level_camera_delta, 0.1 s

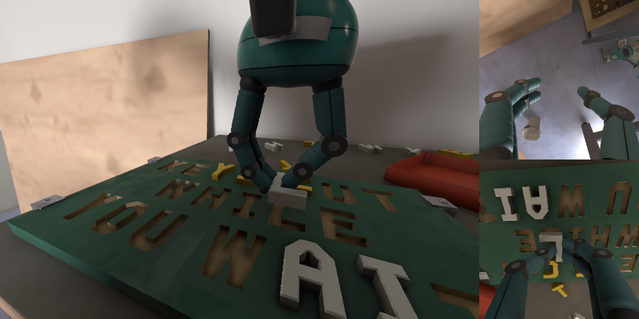R 41 74 152, -1 100 0, -94 -1 34, 5, tips 0 -11 145, 12 11 146, -12 10 147. L -547 -20 268, 0 100 0, 70 0 -71, 56, tips 0 37 145, 12 -35 147, -12 -36 146. Base. Camera 132, 0 34 94, 100 0 0

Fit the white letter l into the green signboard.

R501501500500500500495t500512494i500490496m500490496 L500500500500500500499t500500500i500499500m500500500 B500500500
